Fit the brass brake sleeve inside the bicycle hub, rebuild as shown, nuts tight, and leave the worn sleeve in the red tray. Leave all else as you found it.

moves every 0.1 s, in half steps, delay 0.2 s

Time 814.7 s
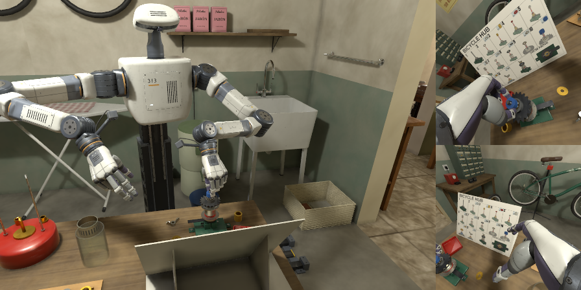C524 R435607413554582518532500405096t515489624i524602626m506605625r490540566l479539559e323554454 L493638451500600500462500592010t515471624i516437625m507456567r490460560l479461554e545598530

L500498500500462500500
L501498498500458500500
L499498497500458500500t503483495m500499498r499499499l500499499
L501500498500456500500
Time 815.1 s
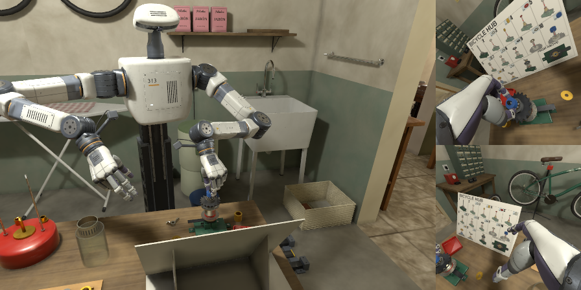C524 R435607413554582518532500405096t515489624i524602626m506605625r490540566l479539559e323554454 L493637451500600500444500583010t514471624i516437625m507456564r490459557l479460552e541601527

L500500500501456498500e465512472
L501498498501456498500t504483495r500498499l500499499
L501484498500466500500
L501460498
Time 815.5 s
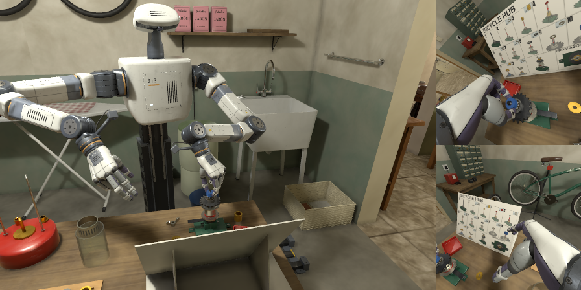C524 R435607413554582518532500405096t515489624i524602626m506605625r490540566l479539559e323554454 L493637451500600500422500563011t514472624i516437625m507455563r490458556l478458551e534604522

L495440501e505468473
L483434508e525428459
L464444525501504498500e531396449
L441456546e524378442
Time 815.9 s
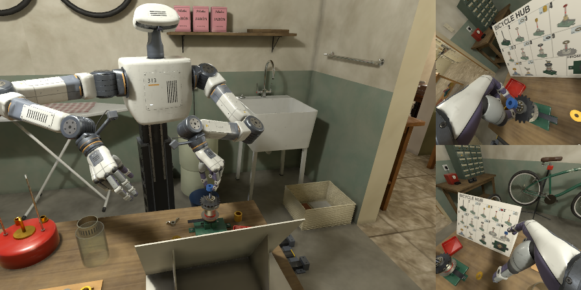C524 R435607413554582518532500405096t515489624i524602626m506605625r490540566l479539559e323554454 L491628451499600499418500557011t515472624i516437625m507455563r490457556l478458551e534598517

L436496552502506501500e506404452
L448552543502506501500e494464475
L464598529502508501500e487522499
L472616523502508501500e480550509
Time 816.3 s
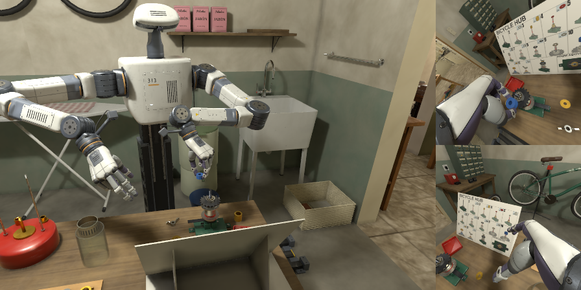C524 R435607413554582518532500405096t515489624i524602626m506605625r490540566l479539559e323554454 L481627460500600499419501559011t515472624i516437625m507455563r490457556l478458551e537581508

L473618521502508501500e480556514
L473620521502506501500e477558514
L473620521500506500500e473556514
L473616521500506500500e473554514
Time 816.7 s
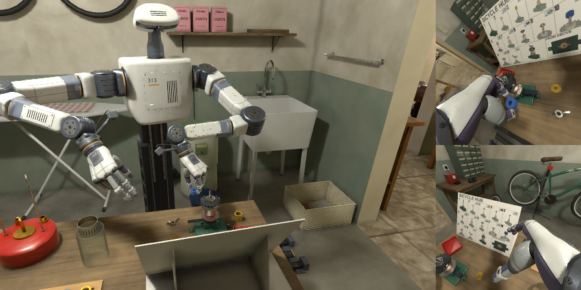C524 R435607413554582518532500405096t515489624i524602626m506605625r490540566l479539559e323554454 L476649464500600500422500563011t515472624i516437625m507455563r490457556l478458551e533591510

L477602519500506500500e473546514
L484582514e479536511
L491558506
L496544502499502502500
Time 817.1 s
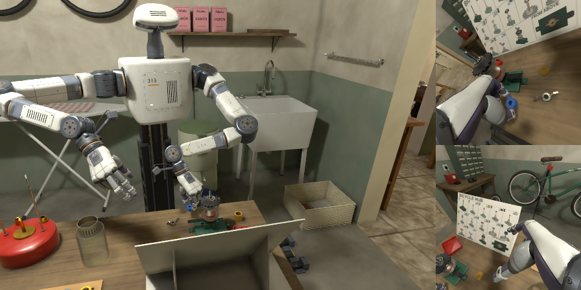C524 R435607413554582518532500405096t515489624i524602626m506605625r490540566l479539559e323554454 L471669467500600500425500566011t515472624i516437625m507455563r490457556l478458551e527600512

L497528501
hold
L500502500
Lt504482495i501515495
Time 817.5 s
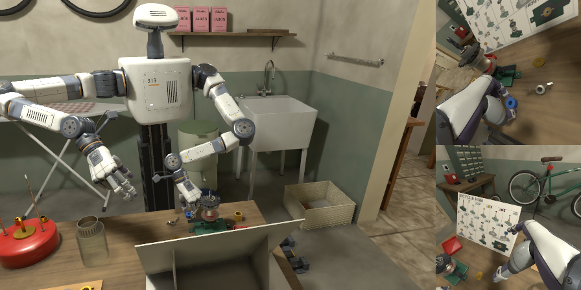C524 R435607413554582518532500405096t515489624i524602626m506605625r490540566l479539559e323554454 L470675468500600500425500566011t515472624i516437625m507455563r490457556l478458551e526603514

hold
R503504502501502498500t500504501i500497500m500494500 Lt503487497i501511497
R516520512502502492500t500511501i500490500m500488500 L502500501t500496499i501504499
R534540525506500483500t500514501m500488500 L502498501t498501500i501499500
